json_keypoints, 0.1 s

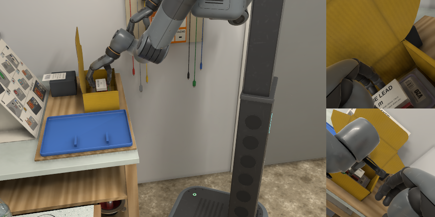R 446 -173 1041, 0 1 -100, 85 52 0, 36, tips 16 21 124, 26 73 125, 6 73 124, -15 73 121. L 559 10 881, 0 0 -100, -85 -53 0, 47, tips 16 -16 124, 26 -79 125, 6 -79 124, -15 -79 121. Base. Camera -192 1213 1490, 31 -82 -47, -94 -35 -1
{"right": {"points": [445.8, -174.0, 1161.4, 422.2, -187.8, 1041.3, 469.8, -158.8, 1041.5], "thumb": [16.5, 21.0, 123.7], "index": [25.9, 73.0, 125.0], "middle": [5.6, 73.3, 124.2], "ring": [-14.9, 73.4, 121.2]}, "left": {"points": [558.1, 9.8, 1000.7, 530.2, -7.7, 880.6, 587.1, 27.4, 880.9], "thumb": [16.1, -15.6, 123.6], "index": [26.4, -78.6, 124.8], "middle": [5.6, -79.3, 124.3], "ring": [-15.4, -78.7, 121.1]}, "base": [0.0, 0.0, 0.000]}

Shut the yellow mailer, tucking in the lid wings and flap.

{"right": {"points": [445.7, -173.8, 1161.5, 422.2, -187.6, 1041.4, 469.7, -158.6, 1041.6], "thumb": [16.6, 20.8, 123.7], "index": [25.5, 72.5, 125.0], "middle": [5.6, 73.3, 124.7], "ring": [-15.4, 73.9, 121.2]}, "left": {"points": [558.1, 9.8, 1000.8, 529.0, -8.5, 880.7, 588.4, 28.2, 881.0], "thumb": [17.1, -13.2, 123.6], "index": [26.3, -79.5, 124.8], "middle": [5.6, -79.9, 124.3], "ring": [-15.2, -80.6, 121.1]}}
